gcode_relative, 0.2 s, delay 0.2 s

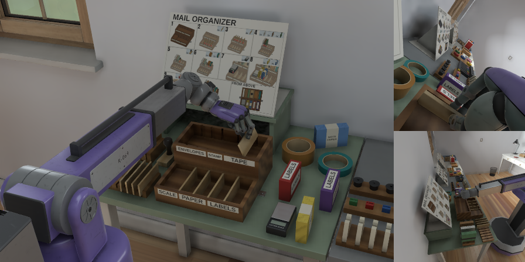R 726 -159 939, 4 -34 -94, -3 -94 34, 2, tips 14 39 122, 23 56 121, 6 56 122, -8 29 66, -17 31 58. Base. Camera -531 -626 1822, 75 38 -54, 41 -91 -7

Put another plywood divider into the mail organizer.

G91 G1 X0.0 Y-3.0 Z1.1 A4.4 B0.1 C0.0 S0.4
